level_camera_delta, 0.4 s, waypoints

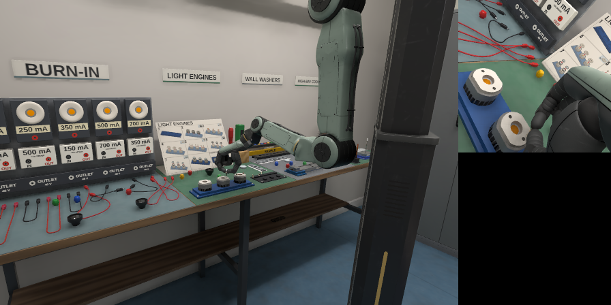R -5 363 1085, -9 99 6, -89 -10 45, 0, tips 22 45 129, 25 66 131, 8 53 79, -13 51 69. Base. Camera 1233, 0 24 97, 100 -2 0

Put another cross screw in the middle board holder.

R502506498500500501500t500503498i500498499m500500503r500498503
